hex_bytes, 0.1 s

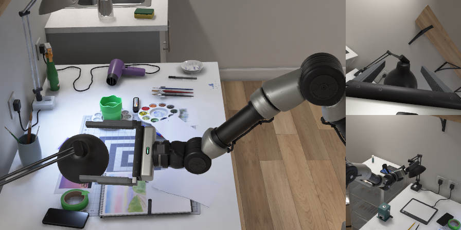R -231 824 1131, -100 -2 7, 7 -60 79, 128. Camera 2051, -1 54 84, 100 2 0

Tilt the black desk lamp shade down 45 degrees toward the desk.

8008006FE800800800000
